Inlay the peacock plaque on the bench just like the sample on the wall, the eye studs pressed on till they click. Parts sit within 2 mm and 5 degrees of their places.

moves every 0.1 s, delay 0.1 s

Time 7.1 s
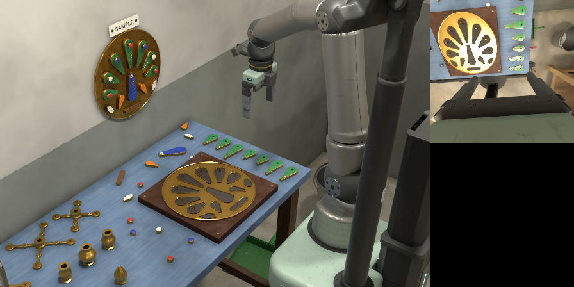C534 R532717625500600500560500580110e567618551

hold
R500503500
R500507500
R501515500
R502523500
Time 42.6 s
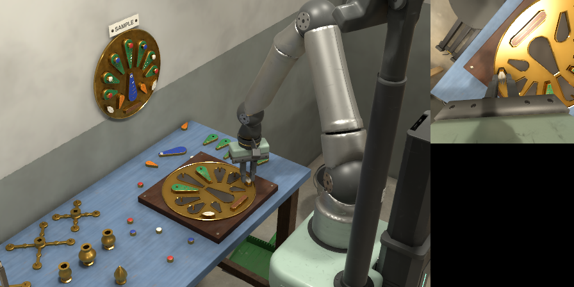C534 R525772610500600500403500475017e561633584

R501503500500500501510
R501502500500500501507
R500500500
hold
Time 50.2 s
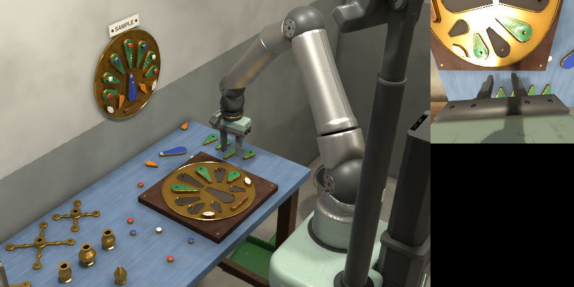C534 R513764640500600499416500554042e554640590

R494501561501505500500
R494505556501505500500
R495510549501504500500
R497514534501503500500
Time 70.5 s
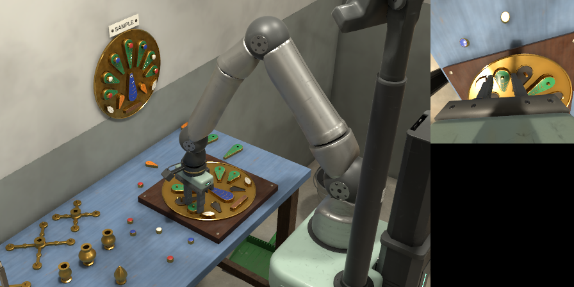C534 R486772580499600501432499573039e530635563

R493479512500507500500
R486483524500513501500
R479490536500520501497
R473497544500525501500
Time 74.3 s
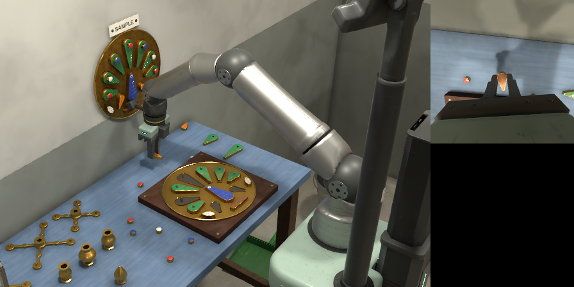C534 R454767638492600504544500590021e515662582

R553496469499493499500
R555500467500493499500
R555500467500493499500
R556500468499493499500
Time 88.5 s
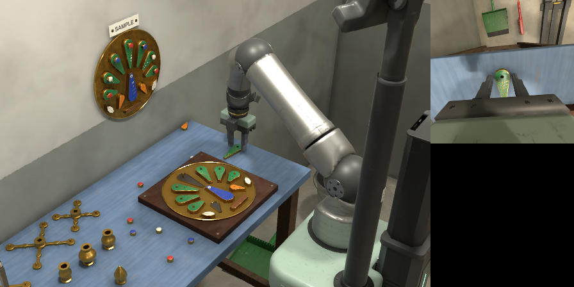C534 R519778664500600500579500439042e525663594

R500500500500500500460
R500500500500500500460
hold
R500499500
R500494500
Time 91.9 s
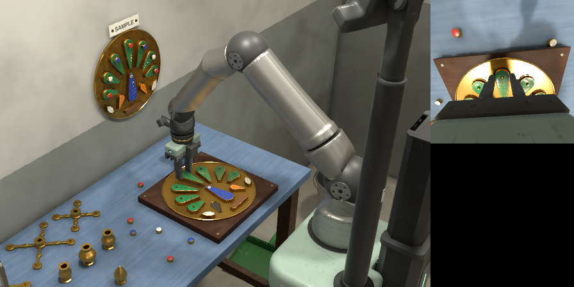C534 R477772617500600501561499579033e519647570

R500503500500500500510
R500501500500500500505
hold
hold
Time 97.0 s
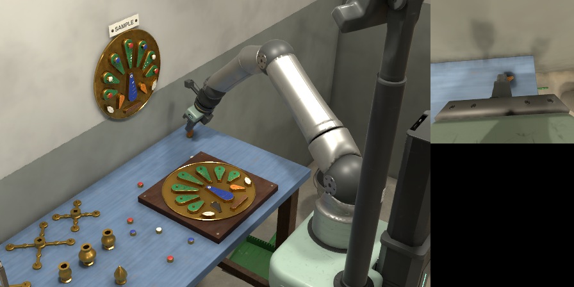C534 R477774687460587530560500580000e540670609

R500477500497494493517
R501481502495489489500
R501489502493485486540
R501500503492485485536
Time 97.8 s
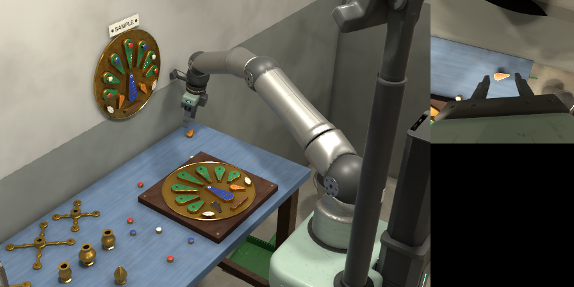C534 R478769688482598506532500595055e532682610

R500509500500499499500
R500504500
hold
R500500500
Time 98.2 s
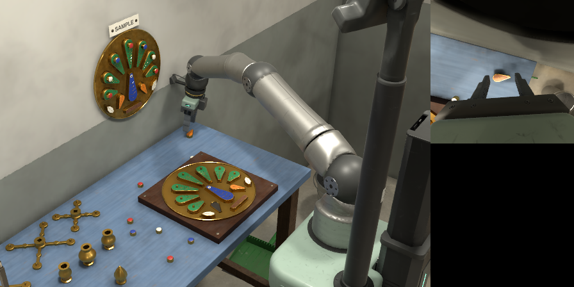C534 R478772689484599505531500595055e531687611

hold
R500501500
R501505498
R501509497
R500511498
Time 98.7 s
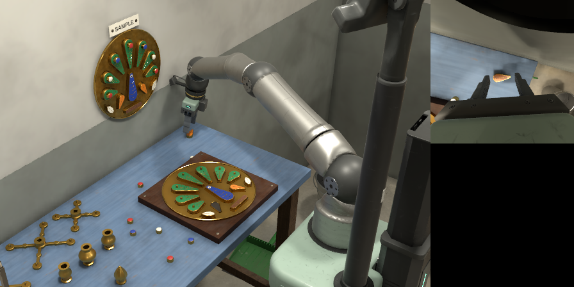C534 R478773688484599505531500595055e531687611

R500512499
R500509500
R500505500
R500503500
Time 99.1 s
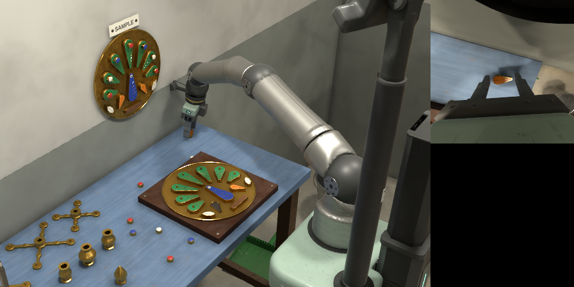C534 R478778688484599505531500595055e531689611

R500502500500500500460
R500501500500500500460
R500500500500500500460
R500500500500500500490
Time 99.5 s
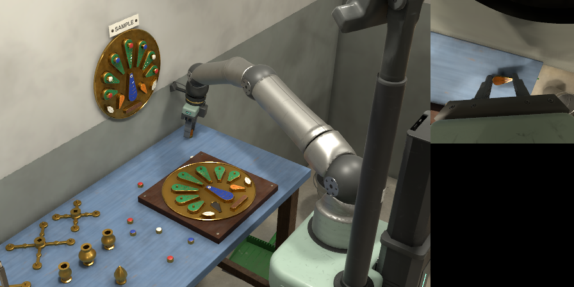C534 R478778688484599505531500595044e531689612

R500499500500500500490
R500494500500500500490
R500487499
R502479494499504500500
R503473486499509499500e497466486
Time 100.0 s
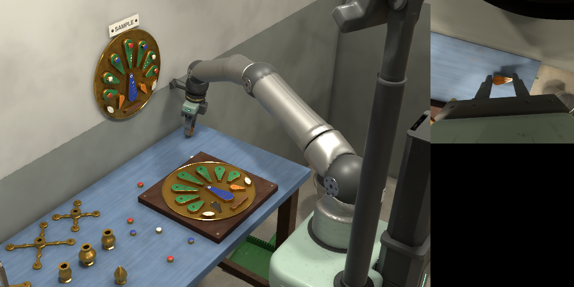C534 R478775687484599505532500595044e531687611

R506474470498519498500e493452475
R510480455496529498500e492446466
R514489445495535497500e490449460
R515496439495539496500e488456457
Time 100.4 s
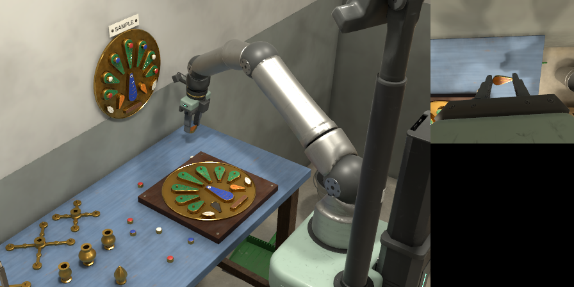C534 R482765672488599506562503578044e529668601

R514499436497541496500
R515500436498542496500
R515500436498542497500
R515501437499541497500
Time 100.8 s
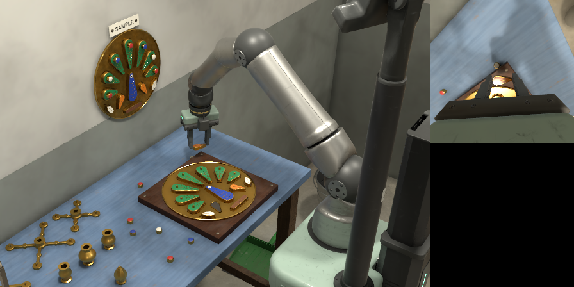C534 R488764644497600507596501527044e524650580

R514500437500541497500
R514500436501542497500
R514500436502541497500
R514501437502541496500
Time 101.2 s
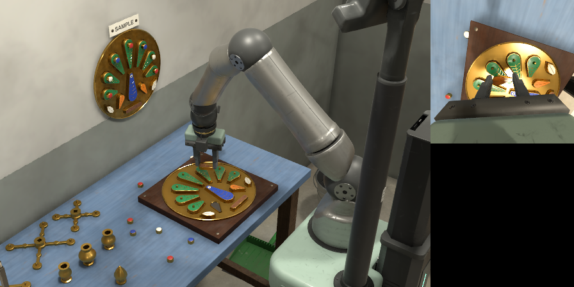C534 R495764616505600507593498464044e520641558

R514502438503540497500
R513504442504538497500
R511508452504531497500
R508512466503523498500
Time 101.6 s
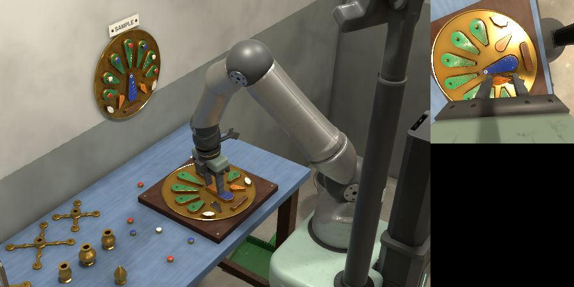C534 R501766589513599507557498418044e518638535

R505510481502513499500
R502507493
R500504498500501500500
hold
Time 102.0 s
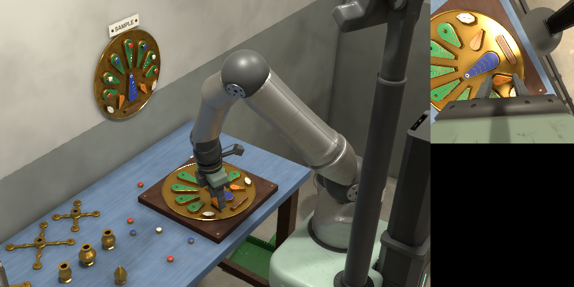C534 R503770582516598507543500410044e515640527

R499500500
hold
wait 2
R500501500
R500502500499500501500
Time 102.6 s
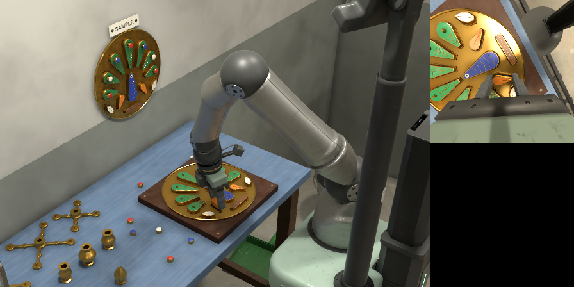C534 R502770582516598507543500410044e515640527

R501504500
R501504500
R500504500500501500500
R500503500
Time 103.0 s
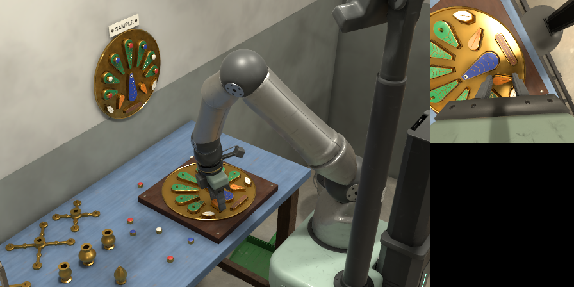C534 R503771582515599507543500410044e515640529

R500502500500500500510
R500501500500500500506
hold
hold
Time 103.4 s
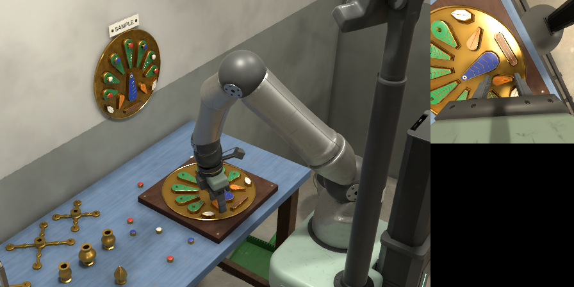C534 R503772582515599506542500409050e514641529

hold
hold
R500494500
R500488499500499500500
R497484495499497501500
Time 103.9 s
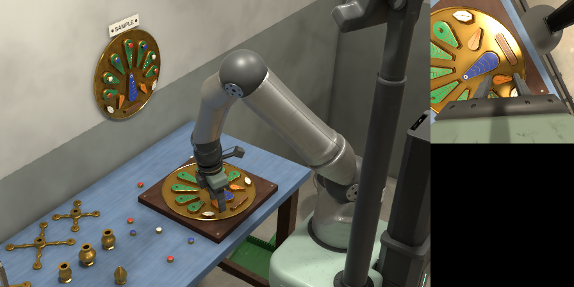C534 R503770582515599506542499409050e514640529

R492483488498495502497
R484488475497489503500
R477496463496483504484
R471505454496479505500
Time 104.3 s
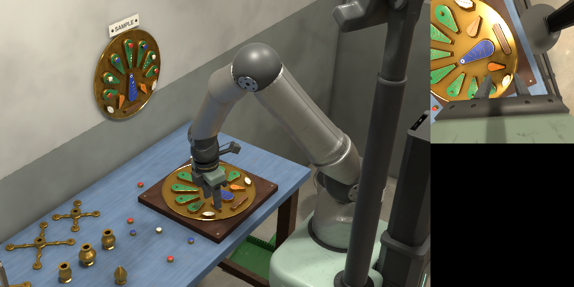C534 R497765574510599505554498416033e521635525

R470511452496478506497e502500490
R475514459496482506500
R482515470497487504500
R489513484498492503500
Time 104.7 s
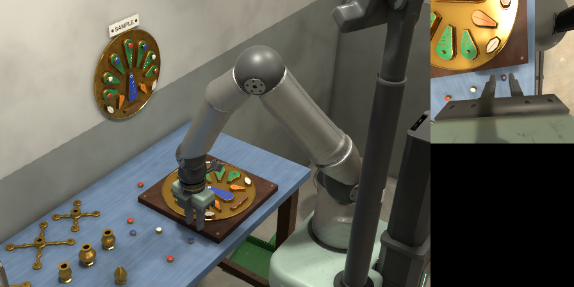C534 R486770555502600501576499435028e522635522

R495510494
hold
R500501500500500500500
hold
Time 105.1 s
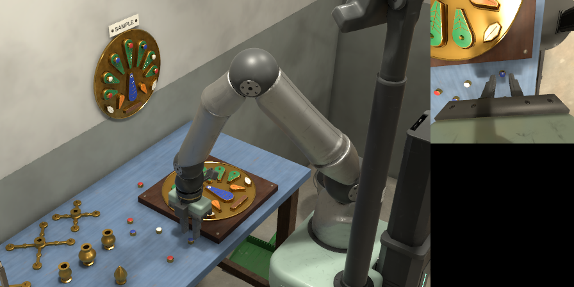C534 R484773552500600500579500439028e519637523

hold
R500505500
R500509500
R500512501
R501512500
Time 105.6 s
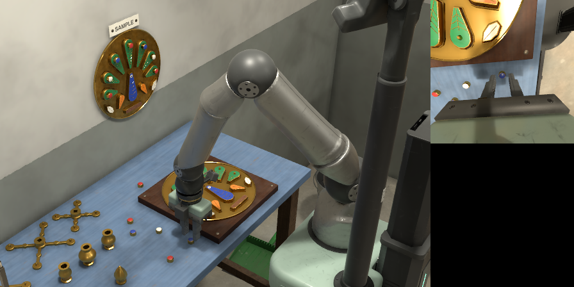C534 R484775552500600500579500439028e518638523

R500509500
R500506500
hold
R500502500500500500472
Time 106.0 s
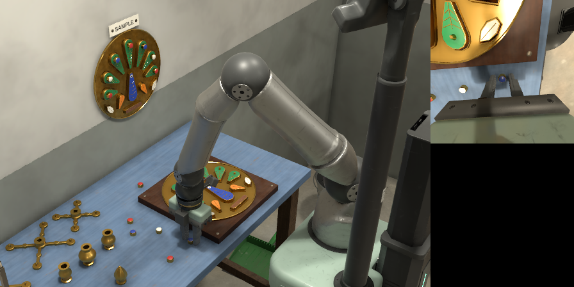C534 R484779552500600500579500439028e515640525

hold
R500500500
hold
R500499500
R500494500
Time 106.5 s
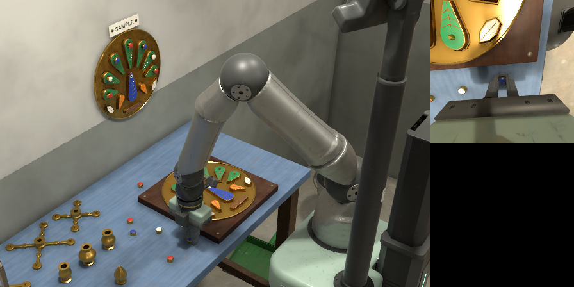C534 R484780552500600500579500439016e515640525

R500487502
R501478510
R502472521
R503473537
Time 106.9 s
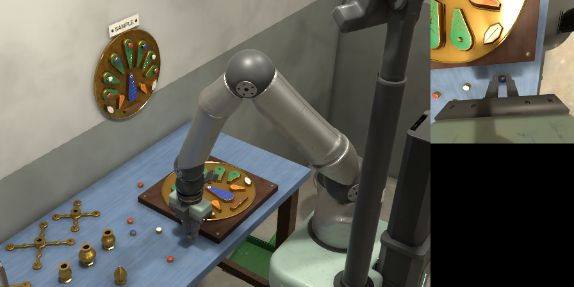C534 R484774554500600500579500439016e519637524

R504479550
R504488558
R505495562
R505499563
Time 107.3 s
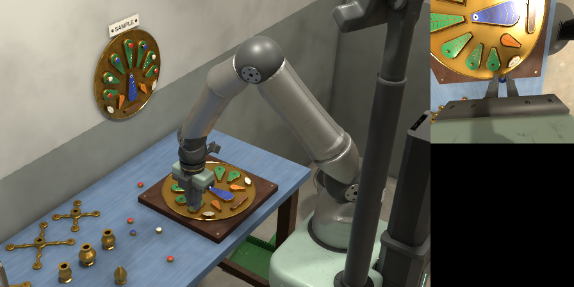C534 R486764575500600500579500439016e522634533

R505500562
R504501562
R504500561
R505501556
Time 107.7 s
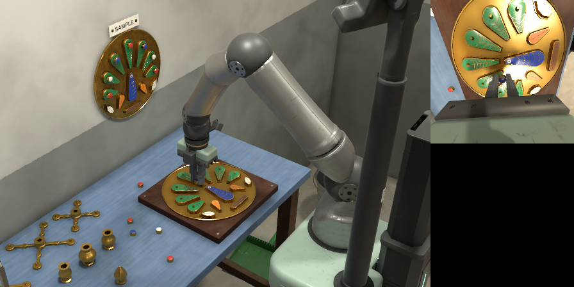C534 R488764603500600500579500439016e518640549

R504502548
R502505533
R501507518
R501507507
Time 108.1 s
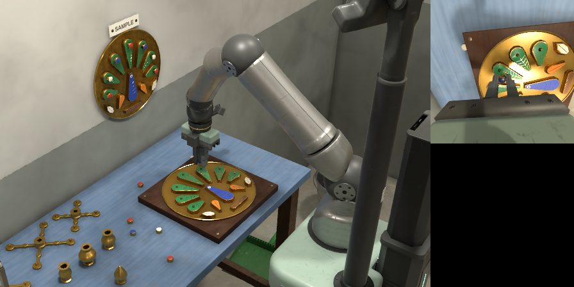C534 R490766623500600500579500439016e516646562

R500506502
hold
hold
R500500500
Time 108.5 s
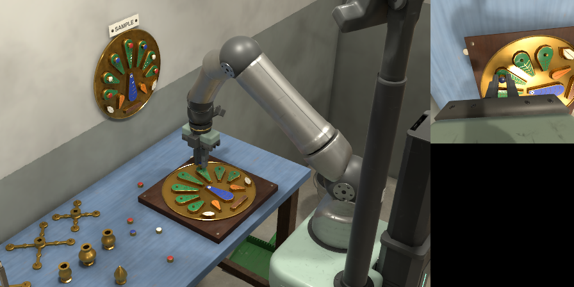C534 R490768625500600500579500439016e515648564

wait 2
R500501500
R500503500
R500504500
R500504499
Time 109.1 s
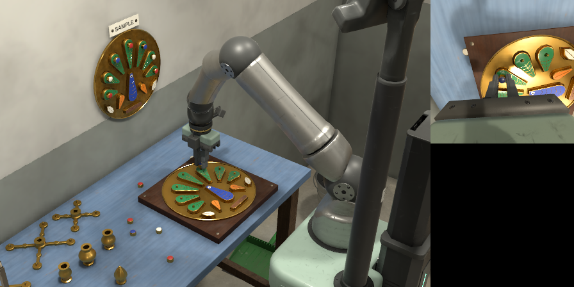C534 R490769625500600500579500439016e515648564

R500505499
R500505500
hold
hold
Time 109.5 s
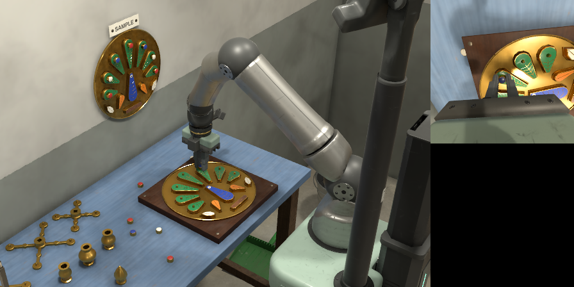C534 R490771625500600500579500439016e514649564

R500500500
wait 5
R500504500
R500507500
R500509500
R500511500
R500511500
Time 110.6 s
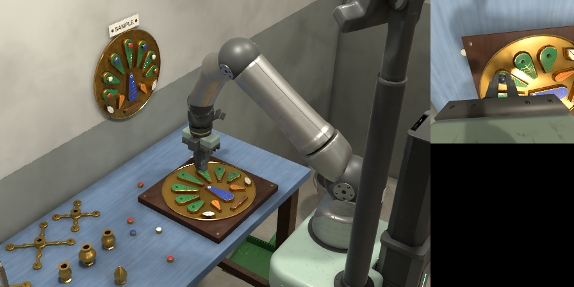C534 R490771625500600500579500439016e514649565

hold
R500507500
R500502500500500499510
R500501500500500499507
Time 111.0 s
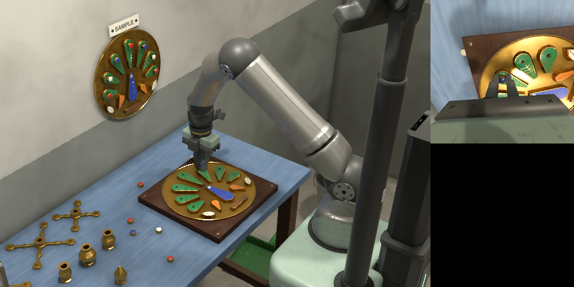C534 R490771625500600500579500439016e514649565

hold
hold
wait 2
R500495500
R500489500
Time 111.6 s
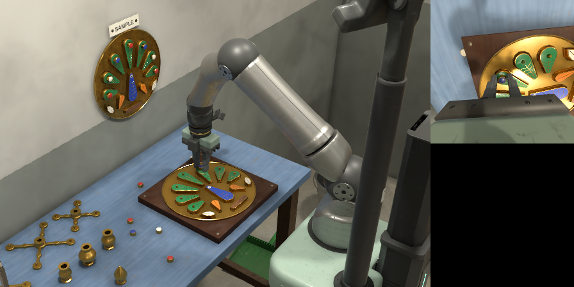C534 R490771625501600500579499439023e514650565

R499485499
R495485499500498500500
R485490497500491500500
R473497494499484500500
